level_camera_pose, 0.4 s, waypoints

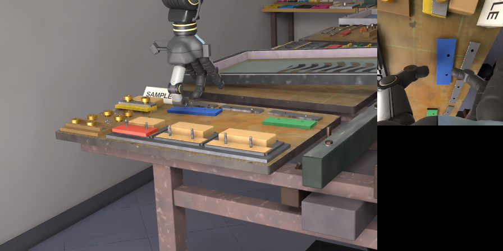R -19 397 1576, 1 100 4, 46 -4 89, 47, tips 0 -36 158, 30 125 157, 0 34 160, -30 124 157. Base. Camera 431, -2 28 96, 100 6 0
R495599644501600504546496589047t500500500i500500500m500500500r500500500 B500500500

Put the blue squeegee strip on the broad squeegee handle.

R497601647502600505544494589047m500499500r500501499
